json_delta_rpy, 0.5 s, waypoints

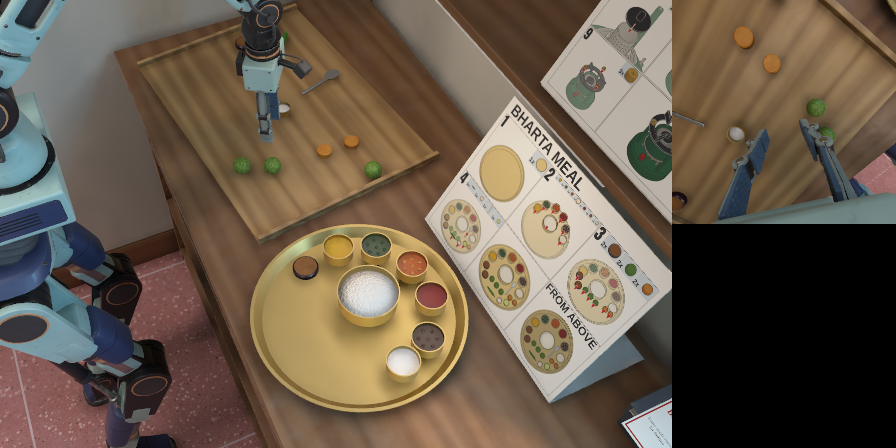R 507 45 77, 0 1 -100, -54 -84 -1, 55. Base. Camera 181 -1020 1151, 25 56 -79, 91 -41 -1

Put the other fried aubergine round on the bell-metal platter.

{"arm": {"position": {"x": 37.4, "y": 198.3, "z": 2.0}, "rotation": {"roll": 0.2, "pitch": 0.1, "yaw": 5.2}}, "base": {"forward": 0.1, "left": 0.1, "turn_left": 0.0}}
